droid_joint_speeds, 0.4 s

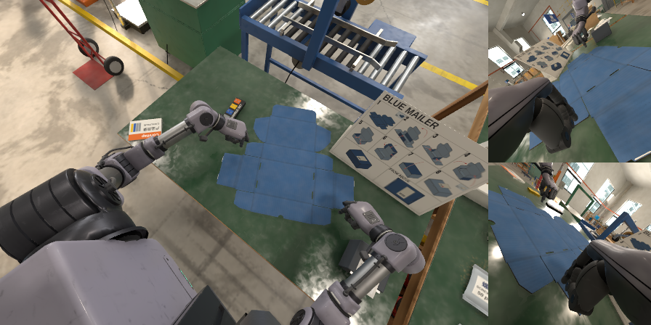R joints 16 3 92 48 -84 -61, 525 -149 870, 9 20 -97, 40 89 22, 0, tips 21 44 81, 20 47 124, 5 43 75, -11 40 66, -27 38 60. L joints -6 38 106 75 -62 -51, 437 320 870, 13 -18 -97, -57 79 -23, 0, tips 21 -44 80, 20 -47 125, 5 -43 74, -11 -40 66, -27 -38 60. Torso joints 510. Base. Camera 198 41 1597, 25 27 -93, 73 -68 0

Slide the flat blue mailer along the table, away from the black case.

[-0.02, 0.01, -0.16, 0.02, 0.12, -0.13, 1.00, 0.000, 0.000, 0.000, 0.000, 0.000, 0.000, 0.000, 0.000, 0.000, 0.000, 0.000, 0.000, 0.000, 0.000, 0.000, 0.02, -0.12, -0.16, -0.04, 0.00, -0.17, 1.00, 0.000, 0.000, 0.000, 0.000, 0.000, 0.000, 0.000, 0.000, 0.000, 0.000, 0.000, 0.000, 0.000, 0.000, 0.000, 0.000, 0.000, 0.000, 0.000]
